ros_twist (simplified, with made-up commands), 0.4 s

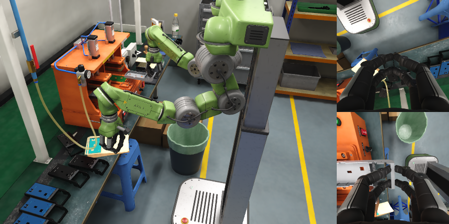R 446 -329 195, 0 0 -100, -100 0 0, 1, tips 18 -8 145, 18 9 145, -18 9 145, -18 -9 145. L 430 343 217, 0 0 -100, 34 94 0, 0, tips 18 8 146, 18 -5 146, -18 -6 146, -18 7 146. Base. Camera 37 1121 1010, 17 -79 -58, -97 -23 2

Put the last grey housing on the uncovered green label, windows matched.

right_twist: {linear: {x: 0.040, y: 0.001, z: -0.008}, angular: {x: 0.00, y: 0.00, z: 0.00}}
right_gripper: {position: 0.000}
right_thumb: {thumb_x: 0.000, thumb_y: 0.000, thumb_z: 0.000}
right_index: {index_x: 0.000, index_y: 0.000, index_z: 0.000}
right_middle: {middle_x: 0.000, middle_y: 0.000, middle_z: 0.000}
right_ring: {ring_x: 0.000, ring_y: 0.000, ring_z: 0.000}
left_twist: {linear: {x: 0.000, y: 0.000, z: 0.000}, angular: {x: 0.00, y: 0.00, z: 0.00}}
left_gripper: {position: 0.000}
left_thumb: {thumb_x: 0.000, thumb_y: 0.000, thumb_z: 0.000}
left_index: {index_x: 0.000, index_y: 0.000, index_z: 0.000}
left_middle: {middle_x: 0.000, middle_y: 0.000, middle_z: 0.000}
left_ring: {ring_x: 0.000, ring_y: 0.000, ring_z: 0.000}
cmd_vel: {linear: {x: 0.000, y: 0.000}, angular: {z: 0.000}}
